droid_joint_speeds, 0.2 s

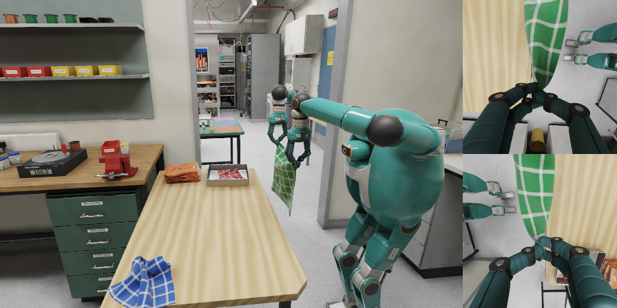R joints 103 57 -66 94 105 -101 62, 464 -146 311, 0 1 -100, 100 1 0, 0, tips 0 -2 141, 12 6 145, -12 6 144. L joints 105 54 -69 94 -74 99 -115, 463 124 302, 0 0 -100, -100 -1 0, 0, tips 0 0 140, 12 -8 145, -12 1 142. Torso joints 480. Base. Camera 831 1055 668, -11 -94 -32, -99 12 -2

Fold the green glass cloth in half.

[-0.19, 0.05, -0.03, 0.24, -0.11, 0.17, 0.10, 1.00, 0.000, 0.000, 0.000, 0.000, 0.000, 0.000, 0.000, 0.000, 0.000, -0.20, 0.06, -0.04, 0.27, -0.13, -0.19, 0.12, 1.00, 0.000, 0.000, 0.000, 0.000, 0.000, 0.000, 0.000, 0.000, 0.000, 0.000, 0.000, 0.000, 0.00]
